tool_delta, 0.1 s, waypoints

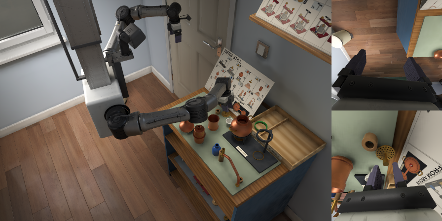R 277 1191 1109, 19 97 -18, 69 0 72, 30. L -12 925 1507, 0 100 0, 30 0 -95, 94. Base. Camera 2115, -6 73 68, 100 8 0

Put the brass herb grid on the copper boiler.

R502500507 B500500500
